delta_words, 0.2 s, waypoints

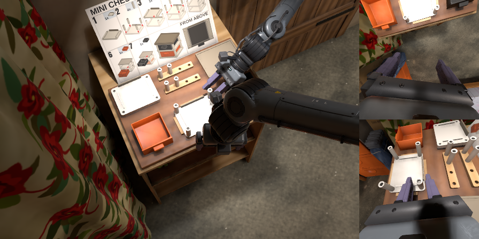R 36 1055 575, -69 60 -40, -50 0 87, 34. L 46 891 322, -7 99 11, 100 7 2, 94. Base. Camera 1887, -6 91 41, 100 7 0

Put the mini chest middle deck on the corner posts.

R up 29 away 4 tipaway 0 L right 0 B500500500
